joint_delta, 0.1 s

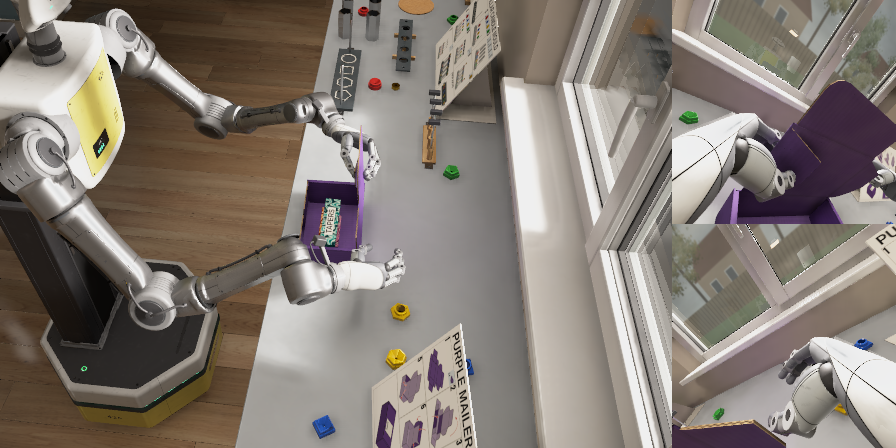R joints 32 19 -3 89 50 -50 52, 801 -176 935, 26 89 -37, 96 -28 0, 49, tips 13 18 134, 24 84 136, 7 84 135, -11 85 132. L joints 28 17 -12 101 50 -49 54, 730 73 939, 11 -92 -37, -99 -10 -5, 11, tips 17 -40 132, 26 -66 135, 7 -67 134, -11 -71 130. Torso joints 692. Base. Camera 769 -1112 2056, -5 67 -74, 99 10 2

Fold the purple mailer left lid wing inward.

R500500500501498500501499t500501500i500499500m500500500r500500500 L490523512510529497489520t498514501i500489500m500489500r500490501 B500500500
